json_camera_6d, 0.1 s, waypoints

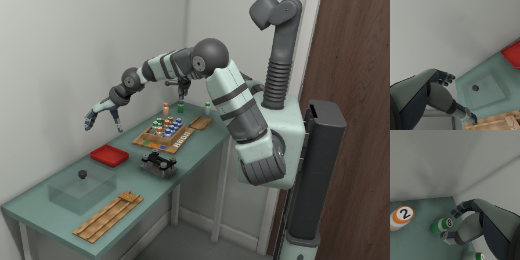R -72 -158 1980, -7 88 48, 2 -48 88, 43, tips 13 12 104, 20 67 105, 6 68 105, -8 34 55. L -285 -8 1204, -8 89 45, 99 13 -10, 81, tips 13 10 103, 18 -89 104, 3 -89 105, -11 -90 102. Base. Camera 825, 8 -89 -45
{"right": {"position": [-0.072, -0.158, 1.980], "rotation": [-0.997, -0.071, -0.016, 0.020, -0.477, 0.879], "gripper": 0.043, "thumb": [0.013, 0.012, 0.104], "index": [0.020, 0.067, 0.105], "middle": [0.006, 0.068, 0.105], "ring": [-0.008, 0.034, 0.055]}, "left": {"position": [-0.285, -0.008, 1.204], "rotation": [0.147, -0.432, 0.890, 0.986, 0.133, -0.099], "gripper": 0.081, "thumb": [0.013, 0.010, 0.103], "index": [0.018, -0.089, 0.104], "middle": [0.003, -0.089, 0.105], "ring": [-0.011, -0.090, 0.102]}, "base": [0.000, 0.000, 0.000]}

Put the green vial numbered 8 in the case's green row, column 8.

{"right": {"position": [-0.073, -0.150, 1.985], "rotation": [-0.997, -0.071, -0.017, 0.019, -0.477, 0.879], "gripper": 0.017, "thumb": [0.012, 0.026, 0.104], "index": [0.020, 0.054, 0.105], "middle": [0.006, 0.054, 0.105], "ring": [-0.008, 0.034, 0.055]}, "left": {"position": [-0.285, -0.009, 1.205], "rotation": [0.148, -0.433, 0.889, 0.986, 0.134, -0.098], "gripper": 0.081, "thumb": [0.013, 0.010, 0.103], "index": [0.018, -0.089, 0.104], "middle": [0.003, -0.089, 0.105], "ring": [-0.011, -0.090, 0.102]}, "base": [0.000, 0.000, 0.000]}
